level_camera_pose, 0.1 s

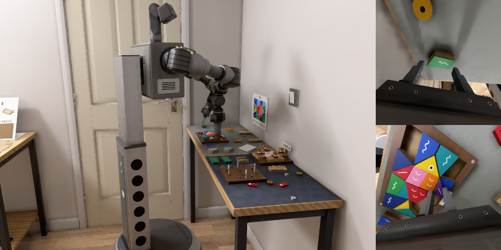R 188 483 1818, 0 100 0, 63 0 78, 22. L 104 496 2119, -38 92 6, -15 1 -99, 70. Base. Camera 527, 0 23 97, 100 1 0
R547621704500600500563500578022 L526624780462592506485501401070 B500500500

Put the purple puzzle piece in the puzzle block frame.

R547621704500600500563500578017 L526625780463593506485501401070
